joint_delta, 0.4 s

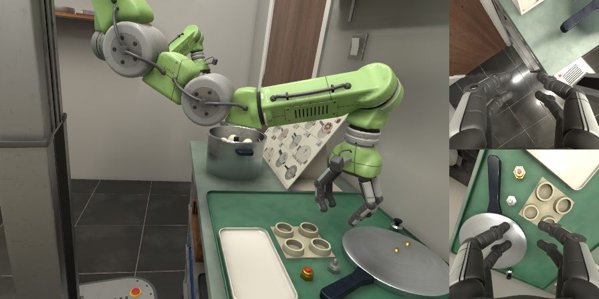R joints 28 20 32 56 129 136 -14, 534 -440 110, 0 0 -100, -42 91 0, 46, tips 18 -31 147, 18 31 147, -18 31 147, -18 -31 146. L joints 43 -1 59 62 94 -161 84, 464 438 200, 24 -24 -94, -71 -71 0, 40, tips 18 28 147, 18 -28 146, -18 -28 146, -18 28 146. Torso joints 797. Base. Camera 99 -865 409, 33 88 -33, 94 -31 10

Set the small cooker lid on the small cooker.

R500498501501499501499501t500500500i500500500m500500500r500500500 L501498502500501499500501t500500500i500500500m500500500r500500500 B518497472
